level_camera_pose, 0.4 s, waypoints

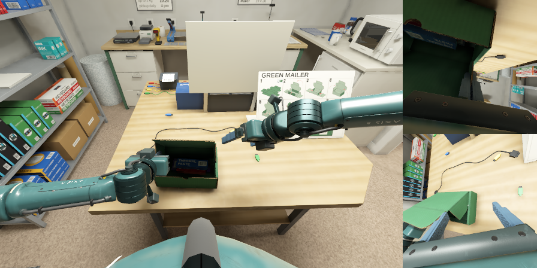R 120 376 370, -44 78 44, 90 36 25, 100. L -147 441 372, 3 52 85, -100 2 2, 2. Base. Head 0 43. Camera 562, 0 68 73, 100 0 0
R530594342456578544590536525100 L463610343503552585400502502002 B500500500 E500500

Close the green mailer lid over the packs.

R528596351445581522582548531106 L463610343503551586400502502000
